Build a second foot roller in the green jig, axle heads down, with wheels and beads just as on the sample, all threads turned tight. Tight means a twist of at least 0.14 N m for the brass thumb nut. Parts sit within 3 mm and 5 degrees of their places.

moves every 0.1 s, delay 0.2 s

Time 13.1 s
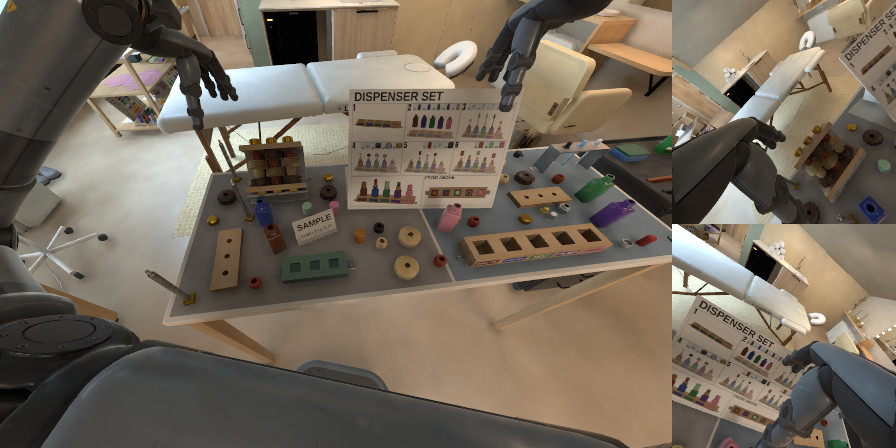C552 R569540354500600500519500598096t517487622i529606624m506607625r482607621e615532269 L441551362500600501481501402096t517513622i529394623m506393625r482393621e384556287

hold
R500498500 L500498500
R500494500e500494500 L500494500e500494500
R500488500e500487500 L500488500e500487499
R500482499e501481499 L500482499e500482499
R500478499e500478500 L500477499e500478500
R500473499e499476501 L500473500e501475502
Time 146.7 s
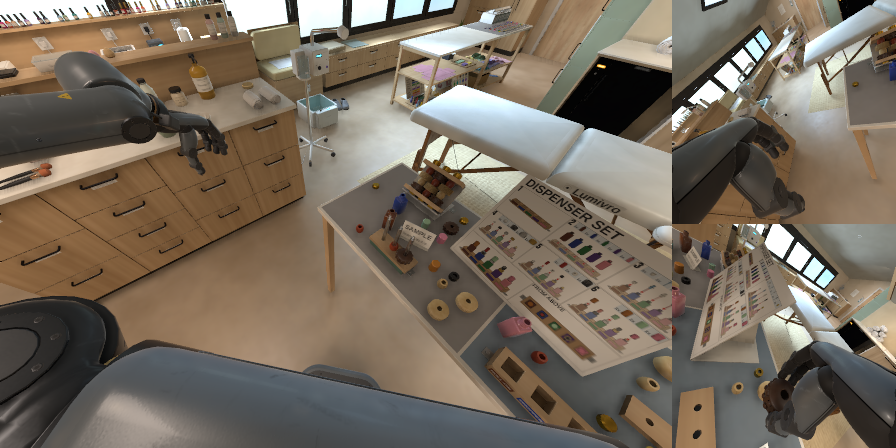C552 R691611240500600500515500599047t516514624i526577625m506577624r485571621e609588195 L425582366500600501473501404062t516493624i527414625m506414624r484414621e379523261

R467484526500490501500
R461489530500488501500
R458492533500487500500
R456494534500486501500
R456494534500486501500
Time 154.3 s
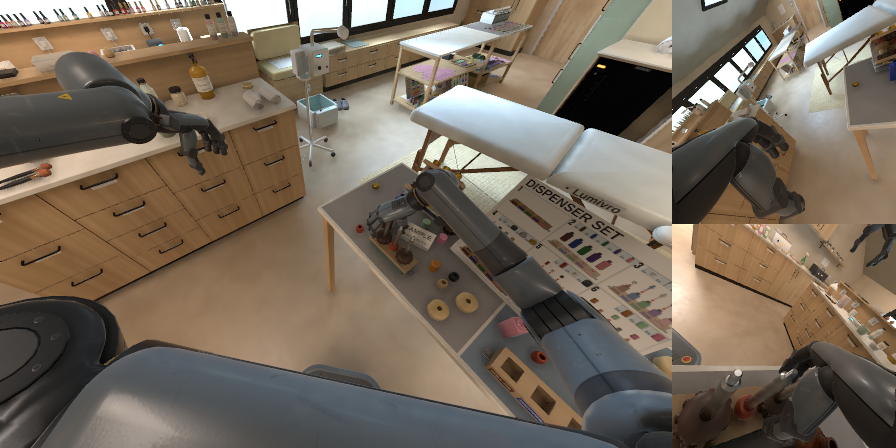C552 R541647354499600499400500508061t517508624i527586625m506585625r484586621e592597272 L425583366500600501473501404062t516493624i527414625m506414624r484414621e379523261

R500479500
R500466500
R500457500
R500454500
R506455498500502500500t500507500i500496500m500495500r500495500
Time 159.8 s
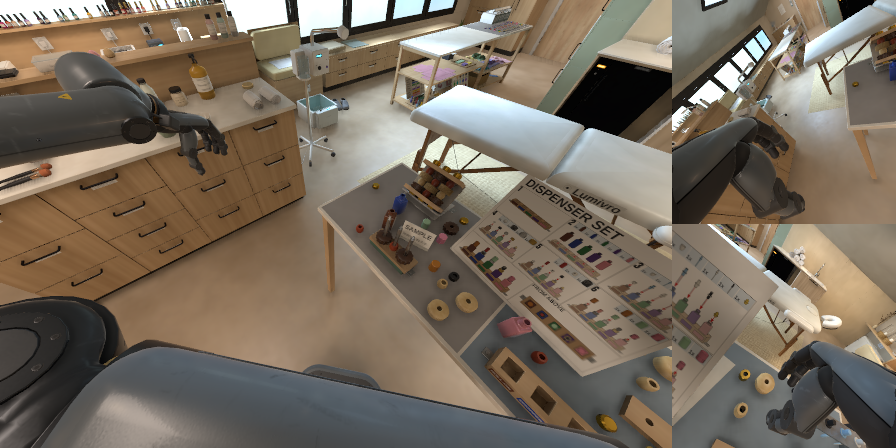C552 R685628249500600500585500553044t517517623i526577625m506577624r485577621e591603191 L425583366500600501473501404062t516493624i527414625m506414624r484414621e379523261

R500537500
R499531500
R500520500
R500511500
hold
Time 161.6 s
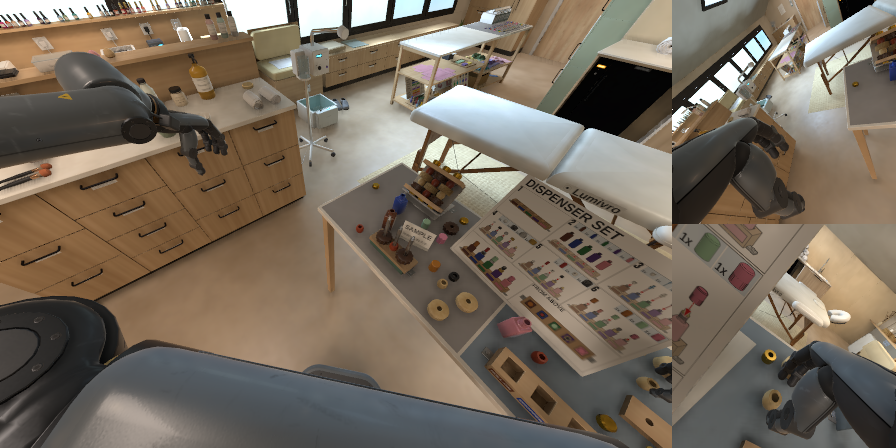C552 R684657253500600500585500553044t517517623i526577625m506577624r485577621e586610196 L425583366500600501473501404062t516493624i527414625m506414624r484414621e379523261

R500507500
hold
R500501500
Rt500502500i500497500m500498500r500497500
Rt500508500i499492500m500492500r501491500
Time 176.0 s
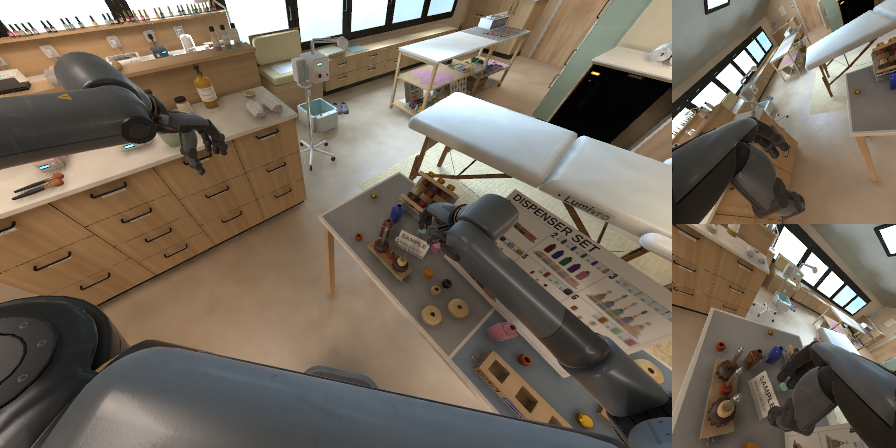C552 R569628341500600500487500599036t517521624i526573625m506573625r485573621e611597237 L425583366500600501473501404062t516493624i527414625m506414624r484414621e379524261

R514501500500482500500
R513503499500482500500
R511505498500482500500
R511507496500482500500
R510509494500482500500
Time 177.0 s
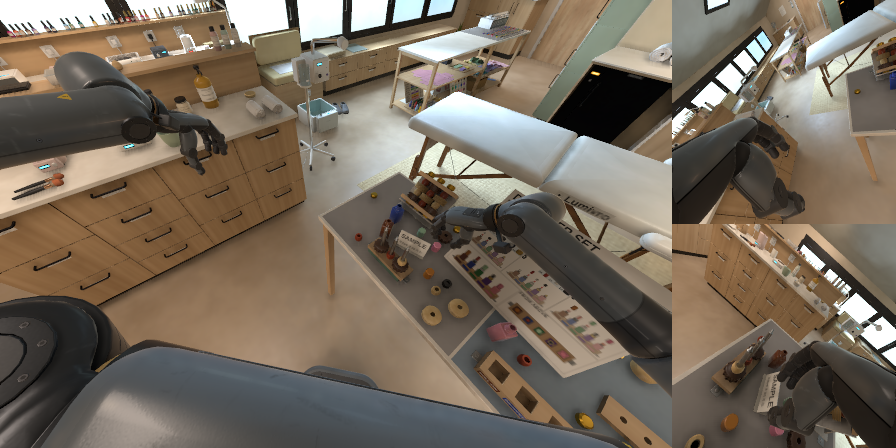C552 R580635337500600500429500570036t517521624i526573625m506573625r485573621e619585235 L425583366500600501473501404062t516493624i527414625m506414624r484414621e379524261

R504521484500482500500
R503522483500482500500
R502522483499482500500
R502522483499482500500
R502522484500482500500
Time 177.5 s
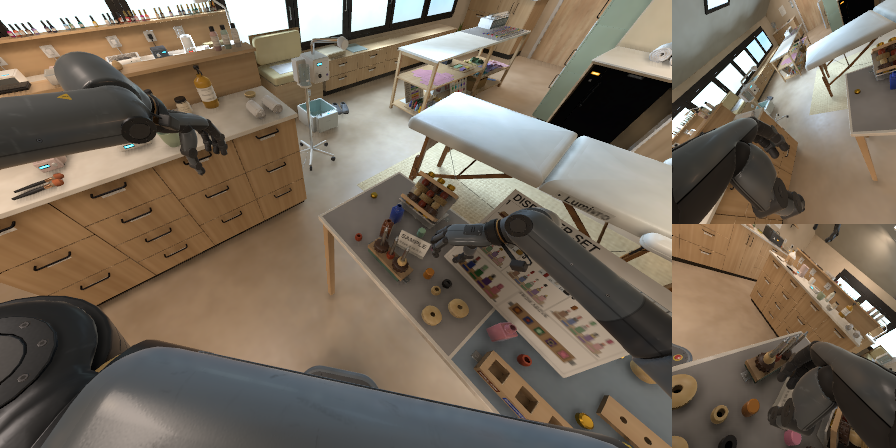C552 R582647328500600500408500539036t517521624i526573625m506573625r485573621e618586235 L425582366500600501473501404062t516493624i527414625m506414624r484414621e379524261

R503522483500482500500
R503522484500483499500
R501523489500488499500
R500523495500494500500
R501514499
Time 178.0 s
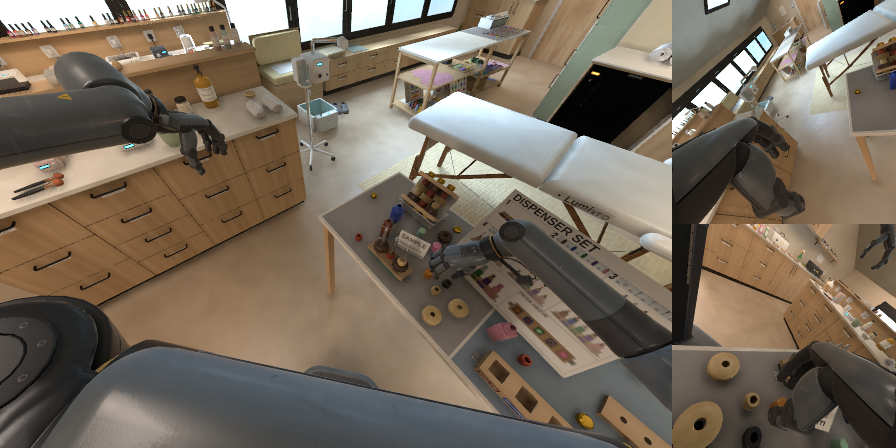C552 R583658320500600500401500510036t517521624i526573625m506573625r485573621e616589236 L425583366500600501473501404062t516493624i527414625m506414624r484414621e379524261

hold
hold
hold
hold
hold
hold
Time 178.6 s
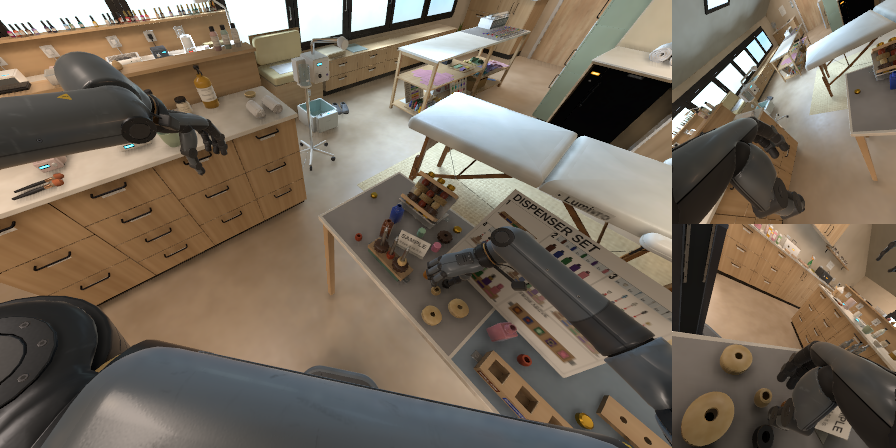C552 R583663319500600500400500507036t517521624i526573625m506573625r485573621e615590237 L425583366500600501473501404062t516493624i527414625m506414624r484414621e379524261

R498507497
R496514494
R496520493
R498522495
R499518498
R500511500
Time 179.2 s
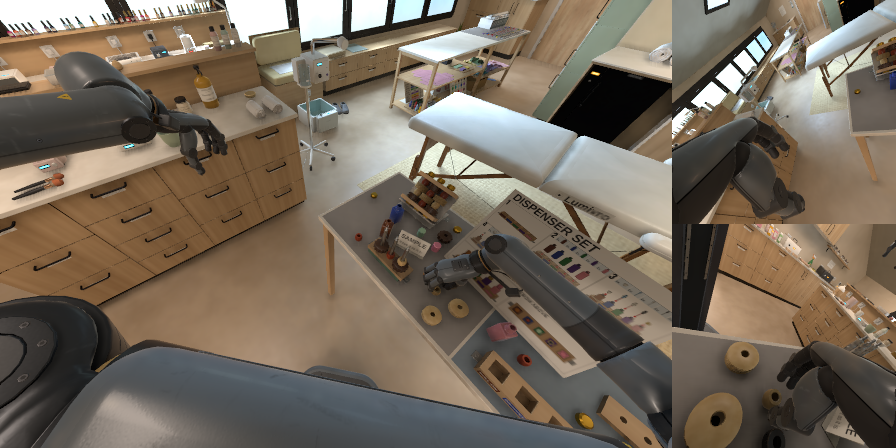C552 R582672316500600500400500507036t517521624i526573625m506573625r485573621e613593236 L425582366500600501473501404062t516493624i527414625m506414624r484414621e379524261

R500505500
hold
hold
Rt500504500i500495500m500497500r500496500
R500500500t500509500i499489499m500491500r501491500
Rt500507500i499492500m500493500r501493500
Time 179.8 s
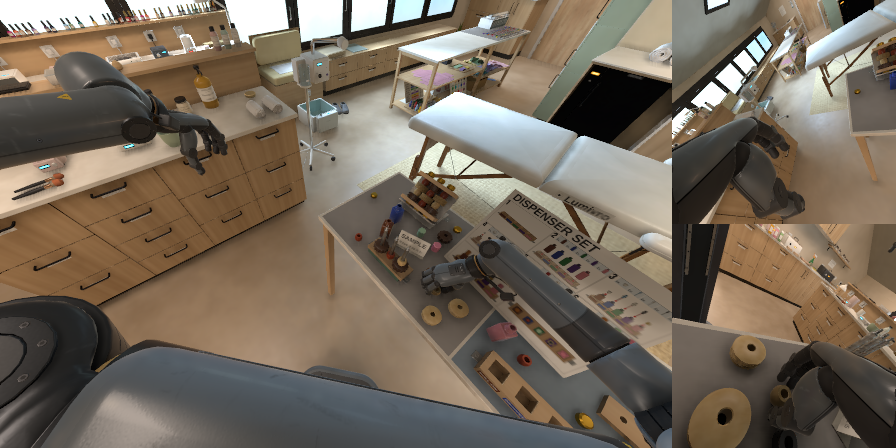C552 R582674316500600500400500507032t517522624i526571625m506571625r485571621e612595237 L425583366500600501473501404062t516493624i527414625m506414624r484414621e379524261

Rt500505499i500497499m500498499r501493499
Rt501508498i500496499m500499499r500496499
Rt501510497i500495498
Rt501509498m500498499
Ri499493498m500497499r500498500
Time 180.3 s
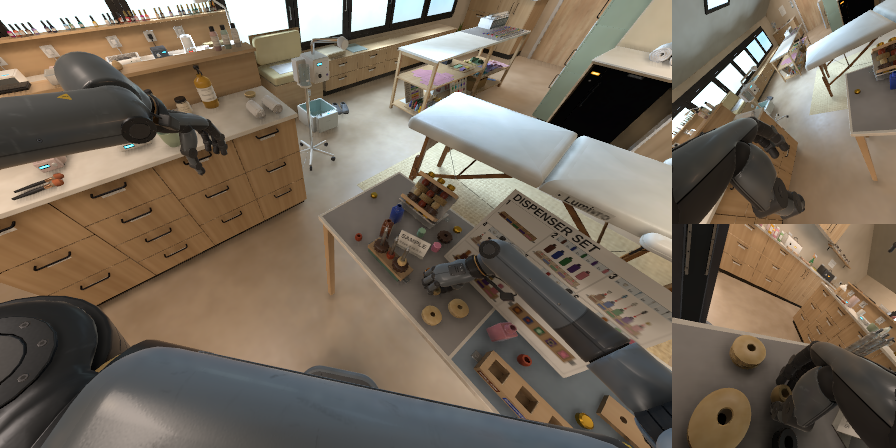C552 R582674316500600500400500507021t517529623i525566625m506567624r486562621e612595237 L425583366500600501473501404062t516493624i527414625m506414624r484414621e379524261

hold
hold
R500491500
R499480500
R493468500e511486497
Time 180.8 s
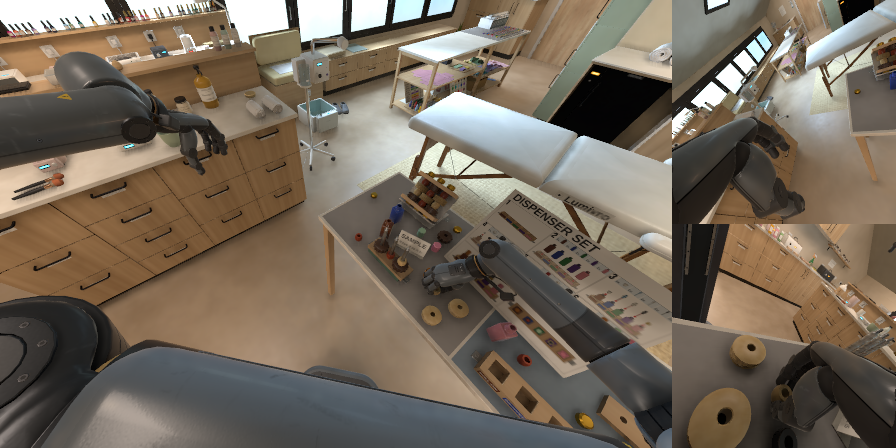C552 R582673316500600500400500507021t517529623i525565624m506567624r486561621e613594236 L425583366500600501473501404062t516493624i527414625m506414624r484414621e379524261

R485460499499499500500
R475458498499498500500
R467458498500497500500
R464458498500497500500
R465459499500497501500
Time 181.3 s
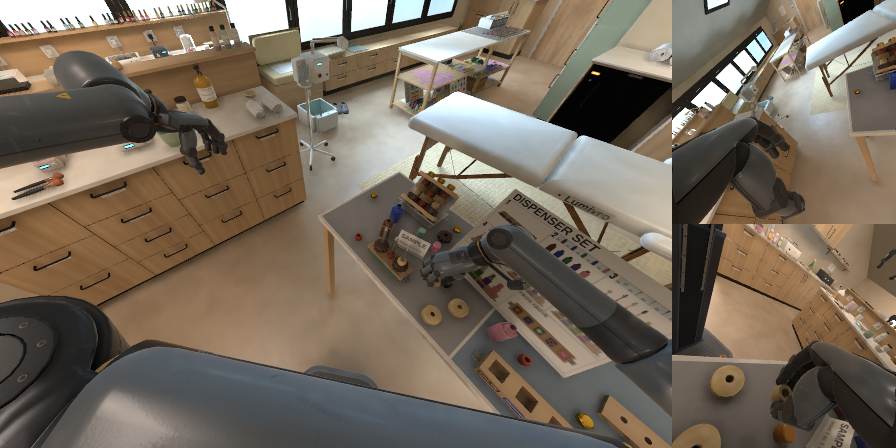C552 R571652316501600500400501505021t517529623i525565624m506567624r486561621e618587235 L425582366500600501473501404062t516493624i527414625m506414624r484414621e379524261

R467462503500497501500
R468465508499497501500
R471470515499497501500
R475476523500497500500
R478482531500497500500
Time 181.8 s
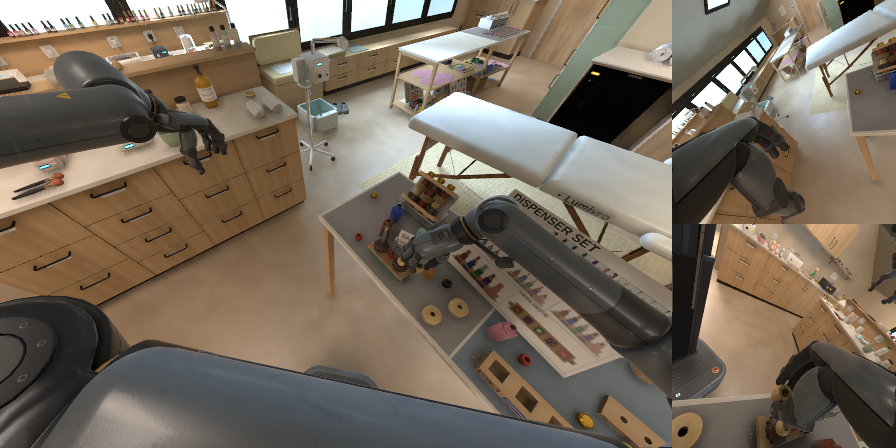C552 R553632320500600500400500499021t517529623i525565624m506567624r486561621e617586245 L425582366500600501473501404062t516493624i527414625m506414624r484414621e379524261

R481486538500497501500
R485491545500497501500
R488495550500497500500
R489497552501497500500
R490498550501498500500
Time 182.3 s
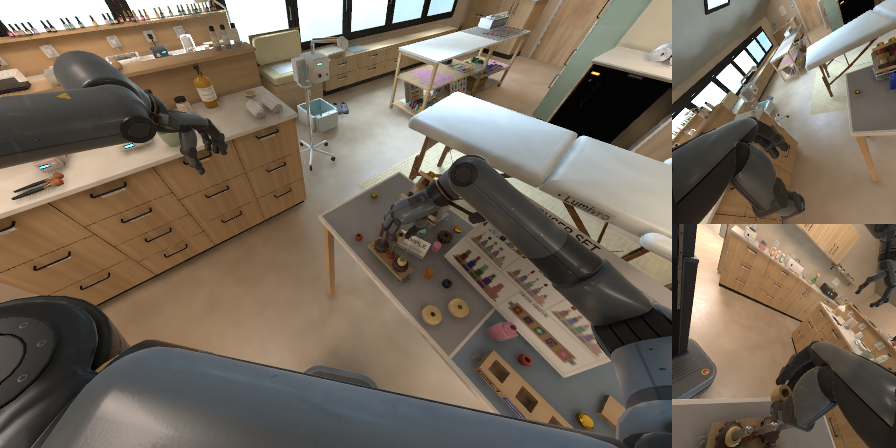C552 R544625342499600499400499493021t517529623i525565624m506567624r486561621e605586269 L425582366500600501473501404062t516493624i527414625m506414624r484414621e379524261

R493507535501499499500
R497516517501499499500
R500512505
R501504500
hold
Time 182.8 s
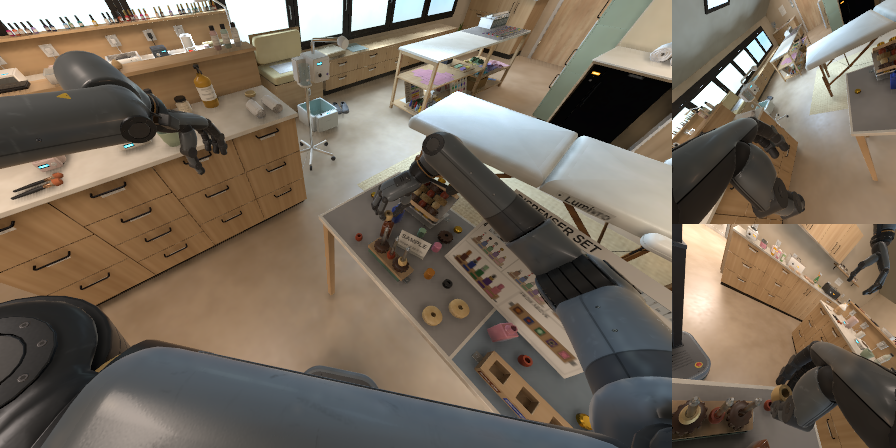C552 R541629358500600499400500490021t517529623i525565624m506567624r486561621e594584282 L425582366500600501473501404062t516493624i527414625m506414624r484414621e379524261

hold
hold
hold
hold
hold
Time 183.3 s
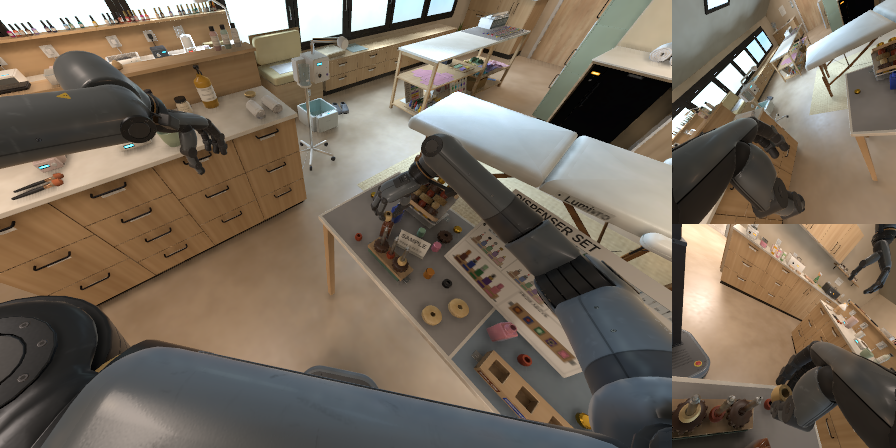C552 R541629358500600499400500490021t517529623i525565624m506567624r486561621e594584281 L425582366500600501473501404062t516493624i527414625m506414624r484414621e379524261

R501503496
R502508493
R502512492
R502513493
R501511495
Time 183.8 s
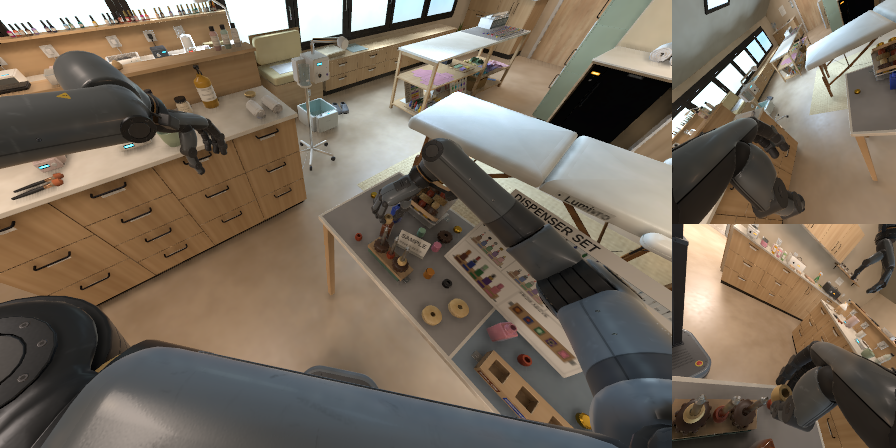C552 R542633355500600499400500490021t517529623i525565624m506567624r486561621e595585279 L425582366500600501473501404062t516493624i527414625m506414624r484414621e379524261

R500510498
R500509500
R500510500
R500514500
R500519500
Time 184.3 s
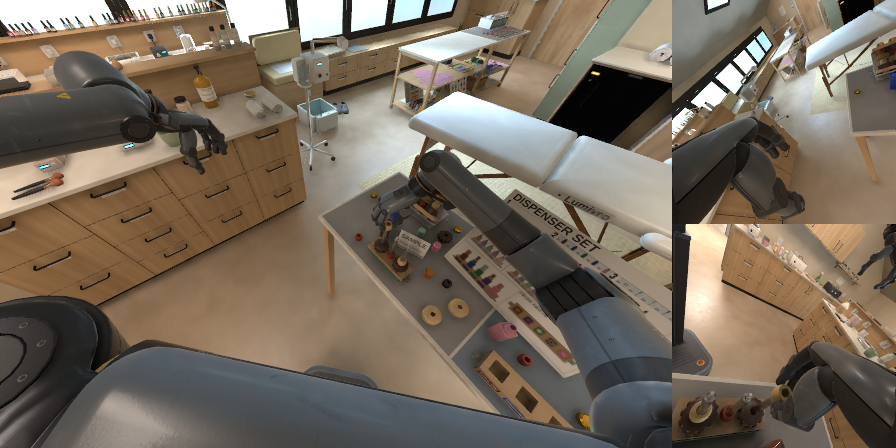C552 R542638354500600499400500490021t517529623i525565624m506567624r486561621e595588278 L425582366500600501473501404062t516493624i527414625m506414624r484414621e379524261

R500525499
R500530499
R500532500
R501531500
R500523500
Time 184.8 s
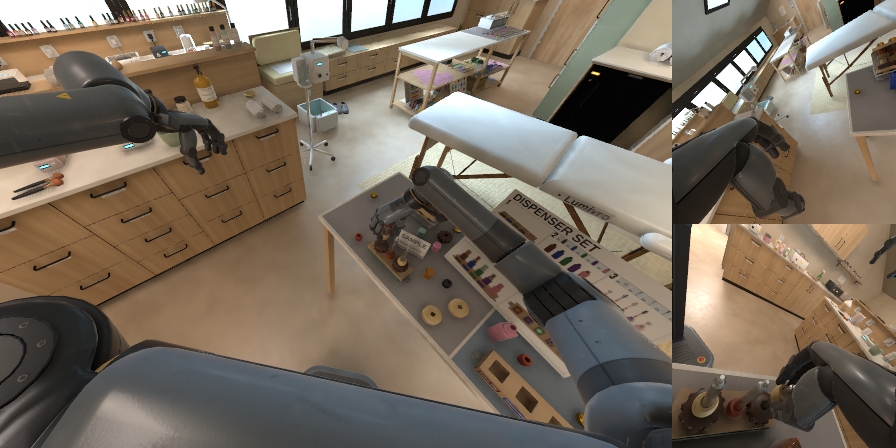C552 R542654354500600499400500490021t517529623i525565624m506567624r486561621e591592277 L425582366500600501473501404062t516493624i527414625m506414624r484414621e379524261

R500513500
R500506500
hold
hold
hold
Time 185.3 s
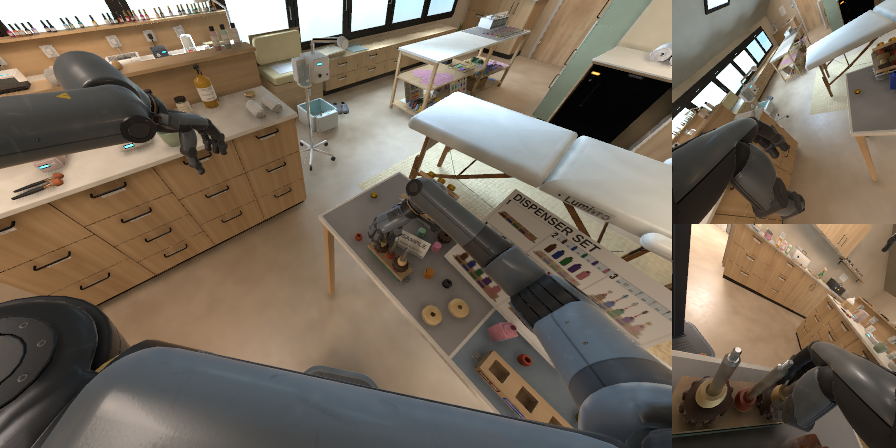C552 R542660354500600499400500490021t517529623i525565624m506567624r486561621e589594278 L425582366500600501473501404062t516493624i527414625m506414624r484414621e379524261

Rt501504499i500497499m500499500
Rt500499500i500499500m500499500
Ri500501500m500501500r500501500
Rt500499500i500502500m500502500r500502500
Rt500498500i500503500m500503500r500503500
Rt500497500i500503500m500503500r500504500
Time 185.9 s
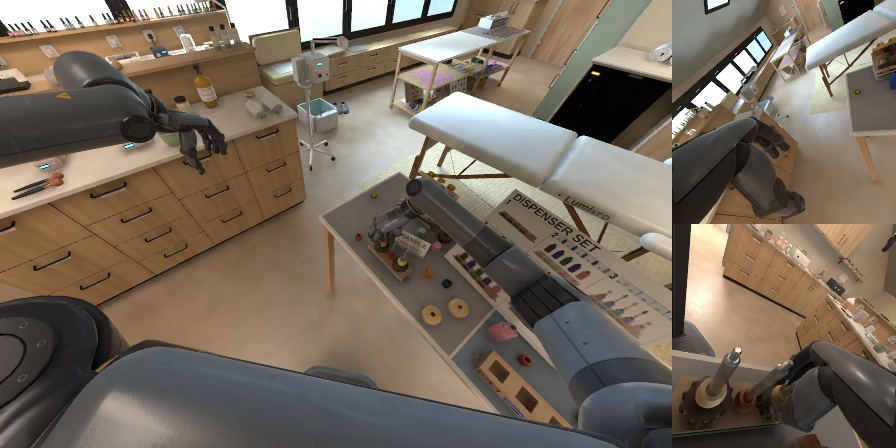C552 R542660354500600499400500490024t516527623i525567625m506568624r486561621e589594278 L425582366500600501473501404062t516493624i527414625m506414624r484414621e379524261

Rt500495500i500505500m500505500r499510500
Rt500495500m500503500
Rm500502500r499507500
hold
R500496500i500501500
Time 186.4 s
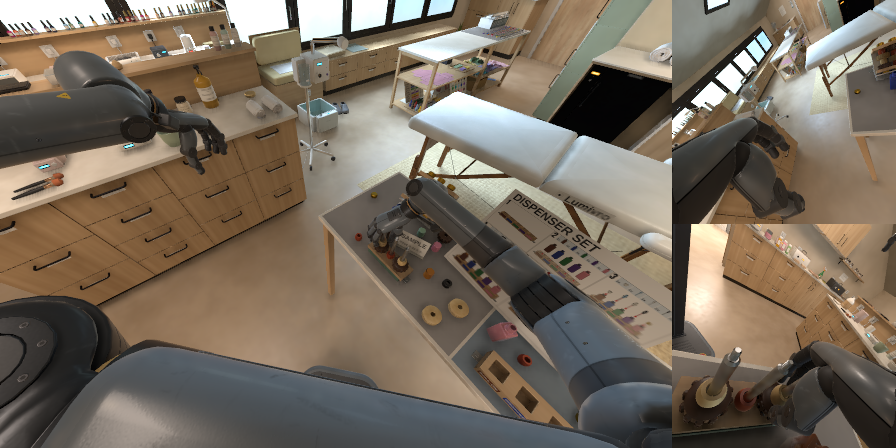C552 R542660354500600499400500490035t516521623i526572625m506573624r485572621e589594278 L425582366500600501473501404062t516493624i527414625m506414624r484414621e379524261

R500489500e506494501
R500478500
R500465499
R500456499
R500452500
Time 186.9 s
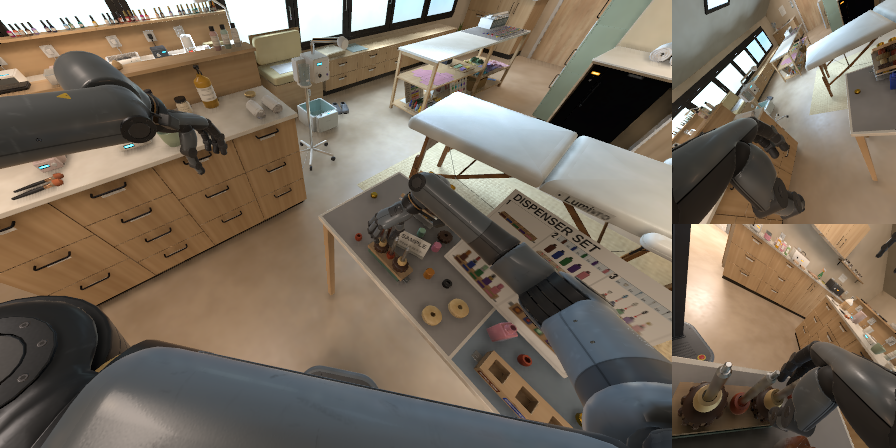C552 R542650354500600500400500490036t516521623i526573625m506573624r485573621e592591277 L425582366500600501473501404062t516493624i527414625m506414624r484414621e379524261

R500452500t500494500i501506500m500506500r499506500
R500452500t500488500i501511500m500512500r499512500
R502459501499501500500t500484500i501516500m500516500r499515500
R508469502500505500500t501487500i501513500m500513500r499513500
R515482502500510501500
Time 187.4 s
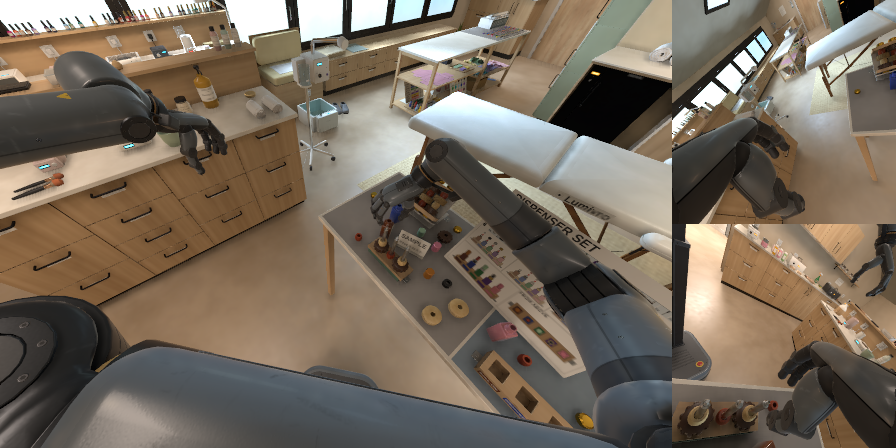C552 R542625354500600500400500491056t516511623i527583625m506584625r484584621e598583279 L425582366500600501473501404062t516493624i527414625m506414624r484414621e379524261

R523496503499515501500
R528505504499518500500
R529508505500518500500t500499500
R529508505500519500500
R529507504500519500500
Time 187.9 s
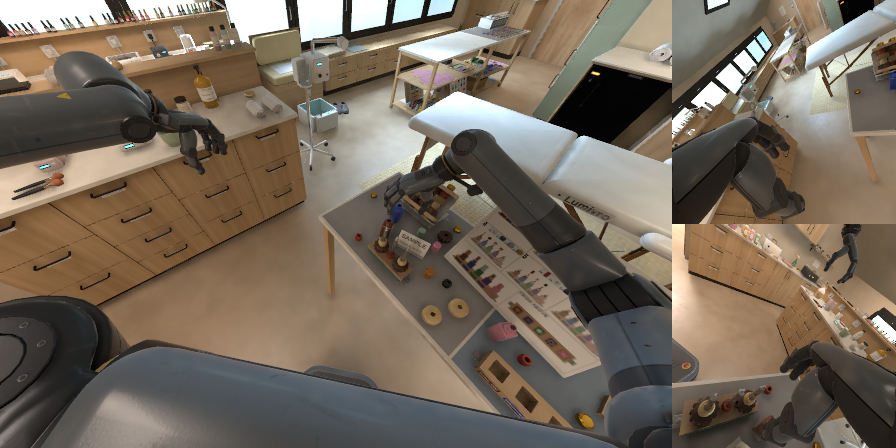C552 R554622356500600499402500519071t517503623i528591625m506591625r483591621e604583272 L425582366500600501473501404062t516493624i527414625m506414624r484414621e379524261

R528506504500518500500e513499483
R529507504500519500500
R528508504500519500500
R527508502501518500500
R525508500501518499500
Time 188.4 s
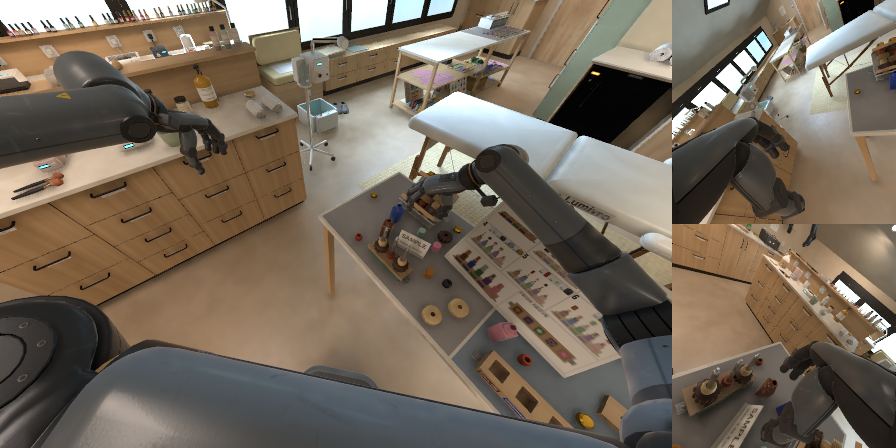C552 R571626358499600499415500553072t517502623i528591625m506591625r483591621e611584262 L425582366500600501473501404062t516493624i527414625m506414624r484414621e379524261

R524508497500519499500
R522509494500519500500
R520510492500519500500
R518511489500519500500
R517511486500518500500
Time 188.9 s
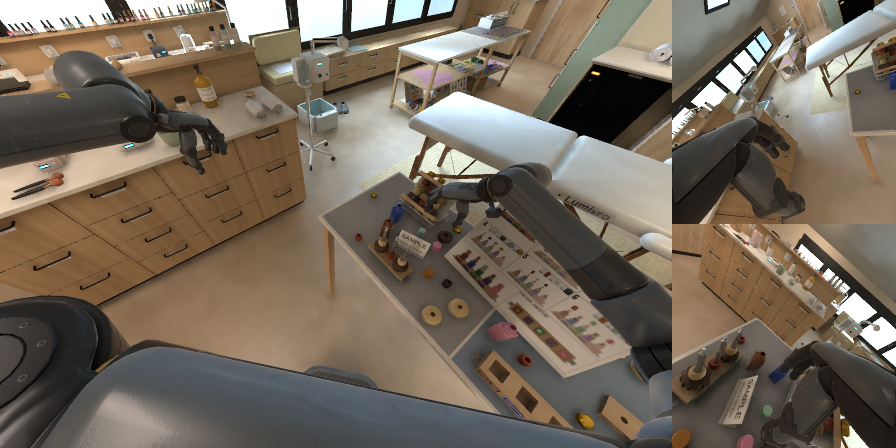C552 R583631356500600499439500580072t517502623i528591625m506591625r483591621e615585251 L425582366500600501473501404062t516493624i527414625m506414624r484414621e379524261

R515512483500518500500
R513512481500519500500
R511513478500519500500
R510513475500519499500
R507515472500518499500
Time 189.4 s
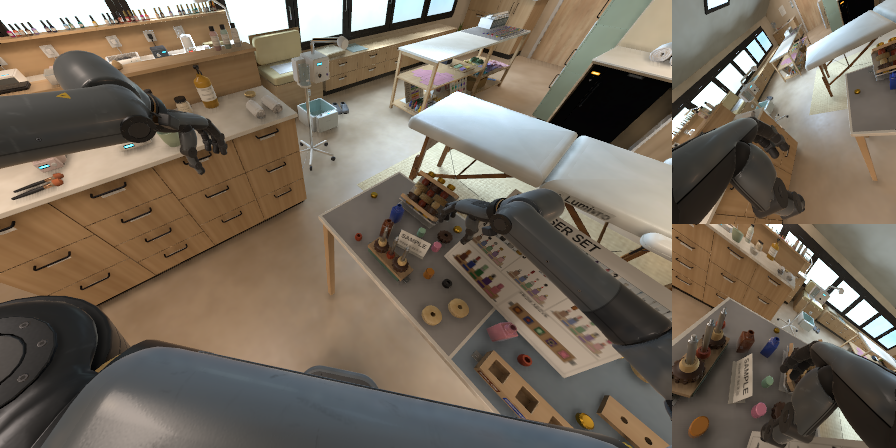C552 R592638345499600500475500597072t517502623i528591625m506591625r483591621e617588236 L425582366500600501473501404062t516493624i527414625m506414624r484414621e379524261

R506515470500518500500
R504516468500519500500
R504516466499519500500
R503517465499519500500
R503516466500519500500
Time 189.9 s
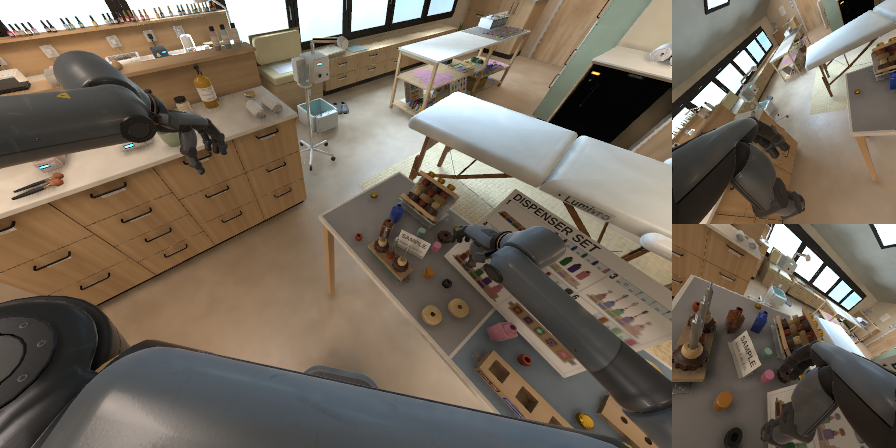C552 R595646327500600500511500599072t517502623i528591625m506591625r483591621e613594217 L425582366500600501473501404062t516493624i527414625m506414624r484414621e379524261

R503517466500518500500
R503517466499518499500
R503517465499519499500
R503516466499519500500
R502518473499515500500
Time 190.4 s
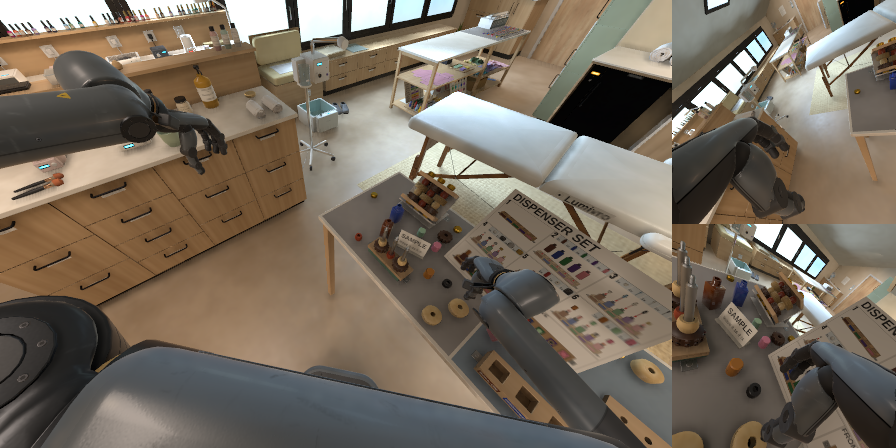C552 R596654310500600500542500591072t517502623i528591625m506591625r483591621e601600199 L425582366500600501473501404062t516493624i527414625m506414624r484414621e379524261

R501523484500508500500
R500520493500503500500
hold
hold
hold
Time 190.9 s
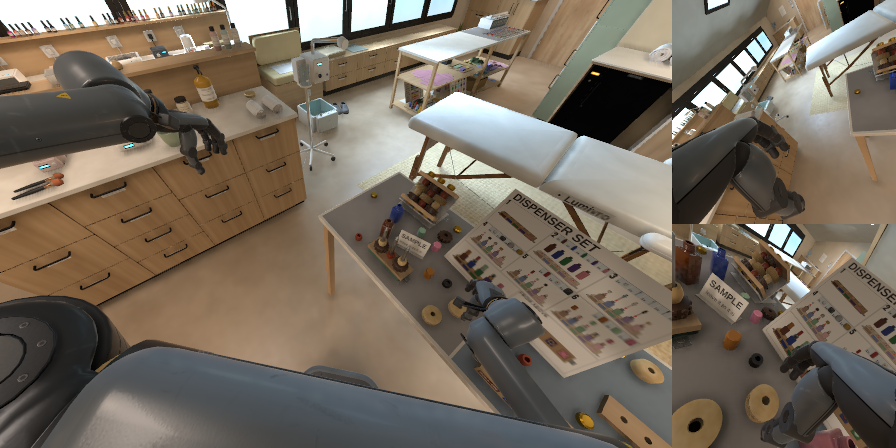C552 R596663302500600500555500583072t517502623i528591625m506591625r483591621e593603192 L425582366500600501473501404062t516493624i527414625m506414624r484414621e379524261

R500500500
hold
hold
hold
R499507502
R497514503
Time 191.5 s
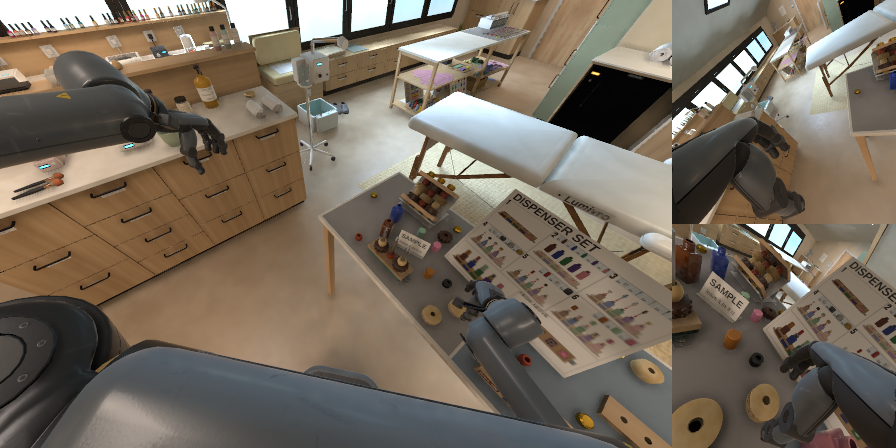C552 R596663302500600499555500583072t517502623i528591625m506591625r483591621e593603192 L425582366500600501473501404062t516493624i527414625m506414624r484414621e379524261

R496519502
R497522501
R499517501
R500510501
R500505500
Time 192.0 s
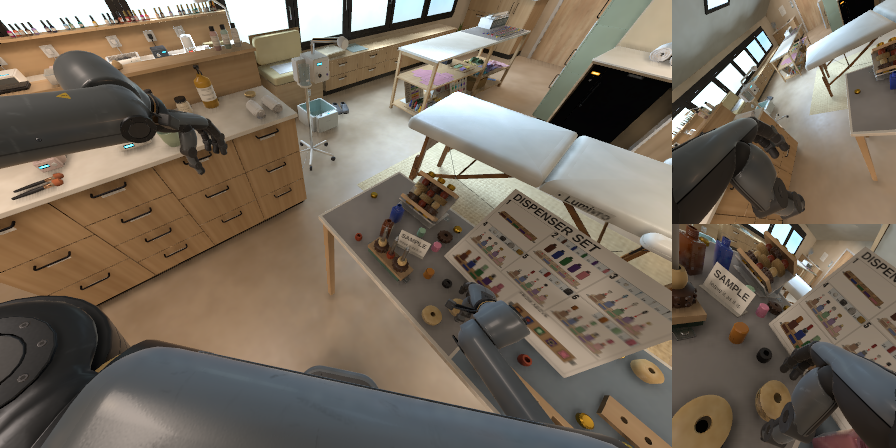C552 R595673303500600499555501583072t517502623i528591625m506591625r483591621e590606195 L425582366500600501473501404062t516493624i527414625m506414624r484414621e379524261

hold
R500500499
Rt500504500i500497500m500497500r500497500
Rt500510500i499492500m500492500r501491500
Rt500513500i499488500m500488500r501488500
Rt500513500i499488500m500488500r501488500
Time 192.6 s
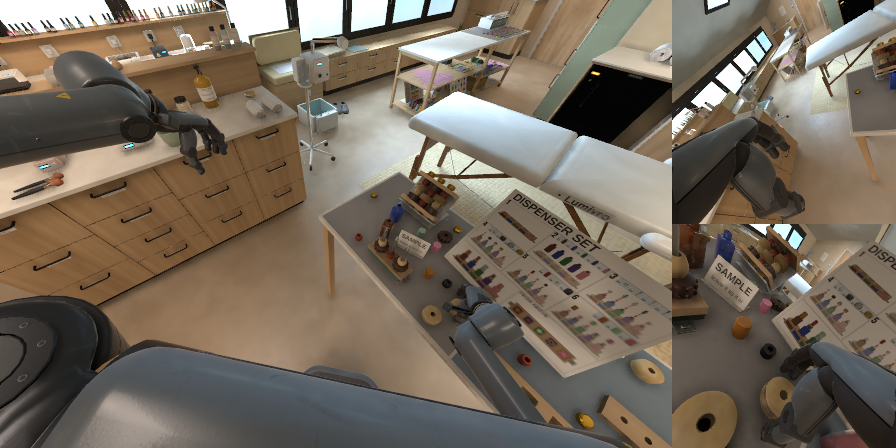C552 R595674303500600499555500583066t517506623i527588625m506588625r484588621e589607195 L425582366500600501473501404062t516493624i527414625m506414624r484414621e379524261

Rt500501500i500496500m500496500r500495500
Rt500503500i500499500r500496500
Rt500508499i500497499m500499499
Rt501514498i500494499m500498499
Rt501511499
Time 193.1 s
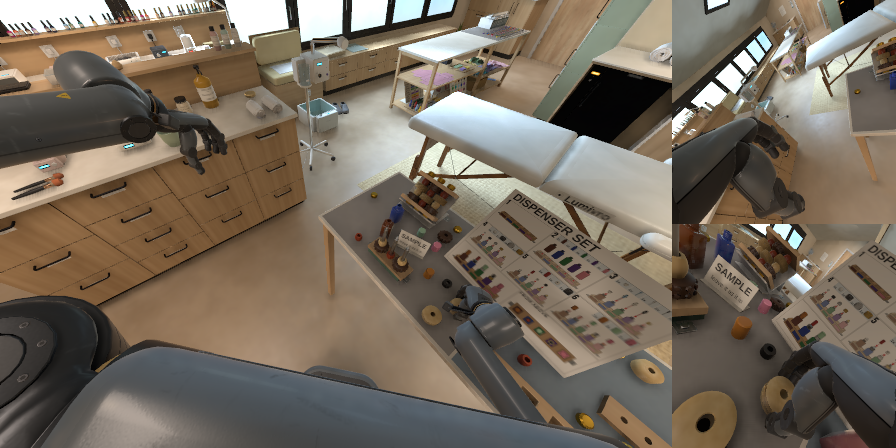C552 R595674303500600499555500583049t517514624i526579625m506580625r485577621e589607195 L425582366500600501473501404062t516493624i527414625m506414624r484414621e379524261

Rt501512499i499492500m500494500r500497500
hold
Ri499491499m500493499
hold
R500499500e503498501
R500491500e505496500
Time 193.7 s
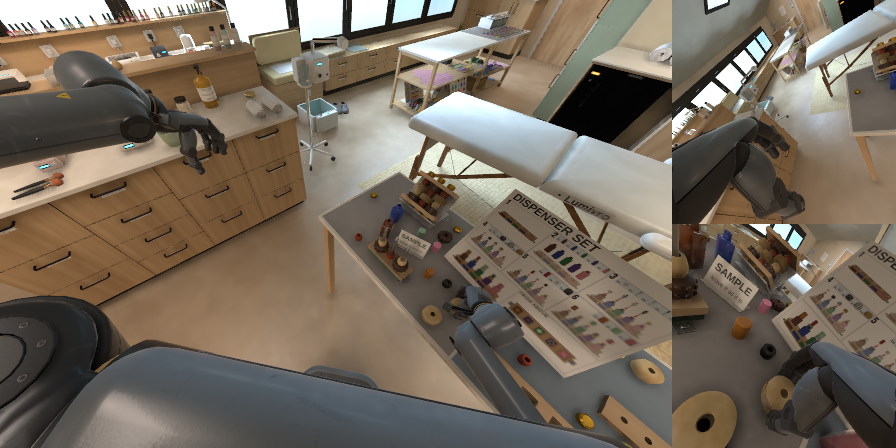C552 R595674303500600499555500583046t517516624i526578625m506579625r485573621e589607195 L425582366500600501473501404062t516493624i527414625m506414624r484414621e379524261

R500482501e506495499
R499471506t501514498i499493499m500495499e508496503
R496462513500499500500e511498510
R494459523e512502521
R492460532500498500500
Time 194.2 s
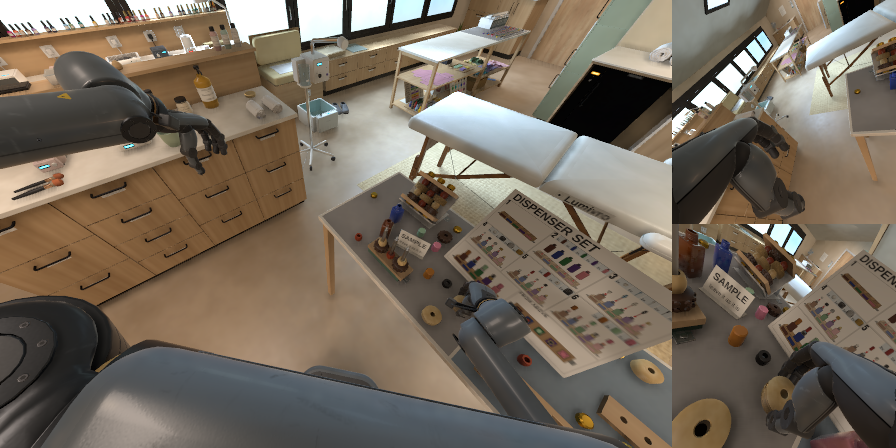C552 R595664305500600500555500583046t517515624i526578625m506579625r485573621e593605196 L425582366500600501473501404062t516493624i527414625m506414624r484414621e379524261

R491461536500497500500
R490461536499497500500
R490460535499498500500
R490460534500498500500
R486464531501497500500
